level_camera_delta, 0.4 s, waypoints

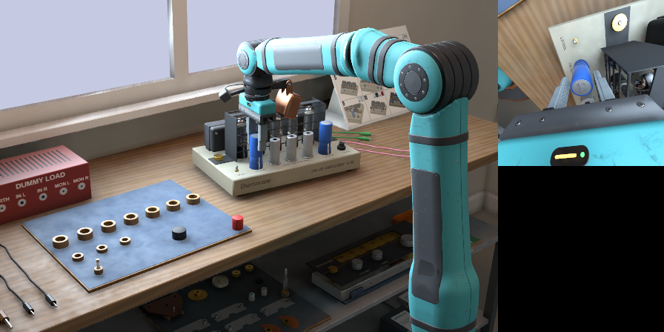R 25 638 1631, 0 100 0, -48 0 88, 45. Camera 762, 0 40 92, 100 -1 0

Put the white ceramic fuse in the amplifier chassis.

R496454495
